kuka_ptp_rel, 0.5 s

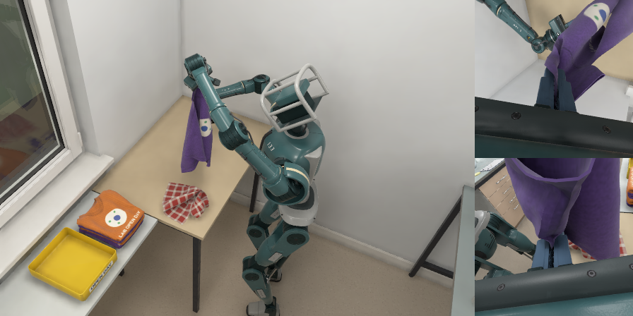R joints 69 65 -77 95 -28 71 -87, 423 -179 271, -18 92 -34, 98 18 -5, 3. L joints 137 3 -100 50 -27 86 22, 437 -97 611, -2 -56 -83, 56 68 -47, 3. Torso joints 451. Base. Camera 191 1342 1649, 3 -71 -70, -99 -12 7

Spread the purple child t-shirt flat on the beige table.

R: PTP_REL {A1 6.61, A2 8.55, A3 1.10, A4 5.29, A5 -8.10, A6 -1.75, A7 13.48}
R: GRIP(6.1)
L: PTP_REL {A1 0.62, A2 -0.67, A3 -3.31, A4 -2.40, A5 1.81, A6 -0.44, A7 14.81}
L: GRIP(5.1)
